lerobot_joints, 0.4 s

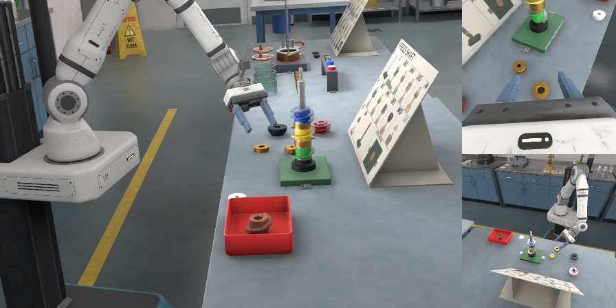R joints -36 30 118 -73 52 -41, 553 154 856, 55 -53 -65, -70 -72 0, 70. Torso joints 396. Camera 1006 -1502 1383, -29 90 -33, 96 29 -7
{"j1.pos": -36.3, "j2.pos": 30.0, "j3.pos": 118.1, "j4.pos": -72.7, "j5.pos": 52.1, "j6.pos": -41.4, "grip.pos": 63, "t1.pos": 396.1}

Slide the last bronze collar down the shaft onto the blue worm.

{"j1.pos": -36.6, "j2.pos": 31.0, "j3.pos": 118.4, "j4.pos": -73.2, "j5.pos": 51.7, "j6.pos": -39.8, "grip.pos": 63, "t1.pos": 396.1}
